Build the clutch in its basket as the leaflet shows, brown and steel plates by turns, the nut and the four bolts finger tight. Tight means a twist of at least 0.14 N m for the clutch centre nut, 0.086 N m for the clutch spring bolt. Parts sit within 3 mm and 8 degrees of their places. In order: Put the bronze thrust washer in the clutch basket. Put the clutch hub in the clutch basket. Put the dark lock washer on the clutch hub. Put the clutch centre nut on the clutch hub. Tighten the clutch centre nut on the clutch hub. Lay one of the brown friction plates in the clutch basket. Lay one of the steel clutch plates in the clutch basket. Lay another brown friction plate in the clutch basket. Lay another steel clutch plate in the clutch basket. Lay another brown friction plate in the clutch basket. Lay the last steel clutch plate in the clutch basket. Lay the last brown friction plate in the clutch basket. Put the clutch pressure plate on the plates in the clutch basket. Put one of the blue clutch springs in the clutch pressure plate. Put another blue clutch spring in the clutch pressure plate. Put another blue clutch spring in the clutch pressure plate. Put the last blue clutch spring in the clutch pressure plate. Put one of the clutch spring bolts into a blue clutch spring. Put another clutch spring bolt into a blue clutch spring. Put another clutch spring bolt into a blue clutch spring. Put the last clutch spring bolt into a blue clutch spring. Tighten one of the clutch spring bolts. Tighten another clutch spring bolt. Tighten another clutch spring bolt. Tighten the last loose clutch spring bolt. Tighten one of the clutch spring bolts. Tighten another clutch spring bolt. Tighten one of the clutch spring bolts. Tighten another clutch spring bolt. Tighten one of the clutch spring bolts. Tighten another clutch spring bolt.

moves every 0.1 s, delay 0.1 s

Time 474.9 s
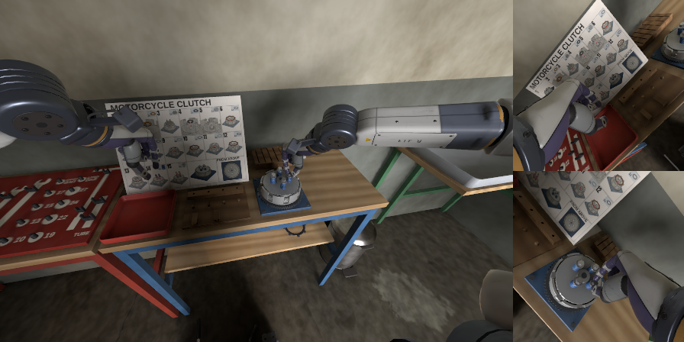C541 R527594357500600499454501589000t513535624i518556625m506544565r490541558l478540552e613529301 L437569331500600500492500400011t515472624i515434626m507457574r490460566l478461559e369532256

R501501499500531500500
R501501499500531499500e477486513
R501502499500531499500
R501502499500531499500t504514496m500500499r499502499l500501499
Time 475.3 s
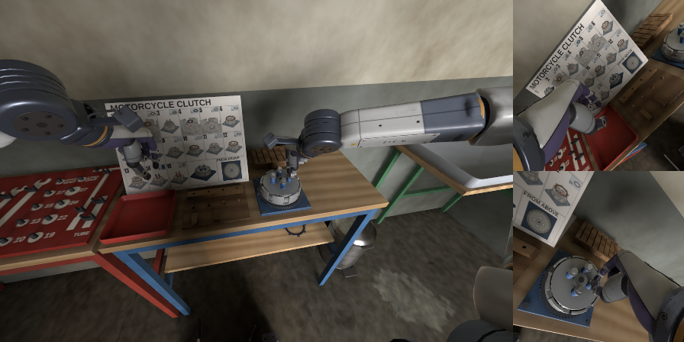C541 R527594356500600500497500600001t514535624i516556625m506545563r490542556l478541552e606525305 L437569331500600500492500400011t515472624i515434626m507457574r490460566l478461559e369532255

R501501499499531499500
R501501499499531499500
R500502499499531500500
R500500500500490500500t505515495i502487495
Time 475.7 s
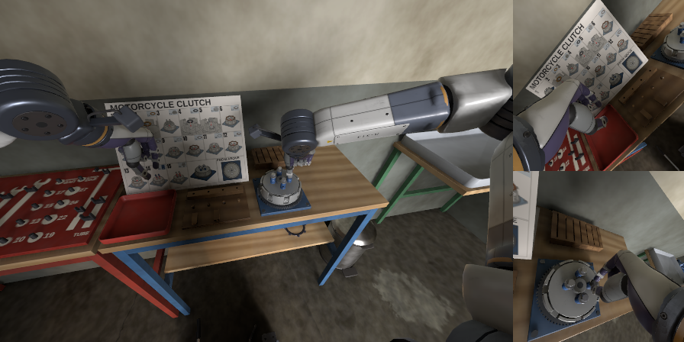C541 R527594356500600500541500591001t514534624i516556625m506545562r489543556l478542551e595521311 L437569331500600500492500400011t515472624i515434626m507457574r490460566l478461559e369532255

hold
hold
hold
hold
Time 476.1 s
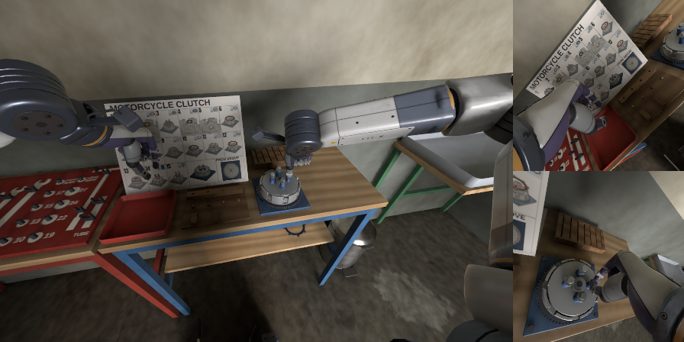C541 R527593357500600500528500596001t516534624i516556625m506545562r489543556l478542551e597522310 L437569331500600500492500400011t515472624i515434626m507457574r490460566l478461559e369532255

Rt501509498i501493498
Rt501501500i500499500
Rt501498500i500502500
Rt501496500i500504500
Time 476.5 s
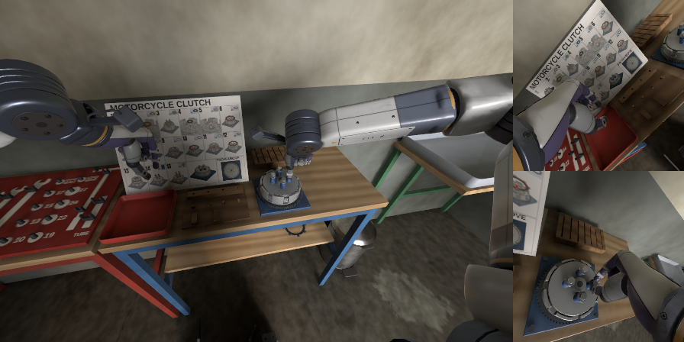C541 R527593357500600500528500596002t515534625i516557626m506545562r489543556l478542551e597522310 L437569331500600500492500400011t515472624i515434626m507457574r490460566l478461559e369532256

Rt500494499i499507499m500500502r500499502l500499501
Ri499508500m500499505r500498504l500499502
Rt499498500i499505500m500497506r501496505l501498506
Rm500499507r500498506l501498506
